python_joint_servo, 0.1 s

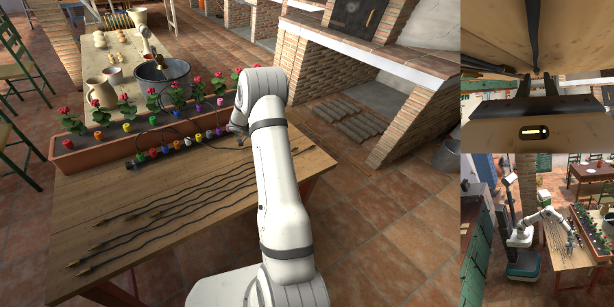R joints 5 48 95 -68 62 -43, 625 -235 825, -4 -82 -58, 100 -6 0, 27. Torso joints 413. Base. Camera 3 131 1446, 68 -16 -71, -23 -97 0
arm.servo_j([0.092, 0.833, 1.653, -1.190, 1.076, -0.759])
arm.gripper.move(0.027)
torso.move(0.413)
base.move(0.000, 0.000, 0.000)

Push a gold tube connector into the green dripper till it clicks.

arm.servo_j([0.093, 0.854, 1.650, -1.200, 1.069, -0.741])
arm.gripper.move(0.000)
base.move(0.000, 0.000, -0.001)
